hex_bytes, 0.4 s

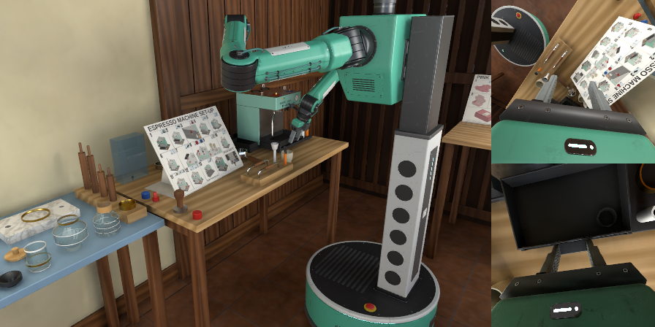R 234 576 1870, -30 93 23, 63 1 77, 49. L -37 224 1460, -1 100 0, -99 -1 15, 61. Base. Camera 628, -1 35 94, 100 2 0

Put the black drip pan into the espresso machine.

7CC81086E800800800A4280080080080080080070F800800800
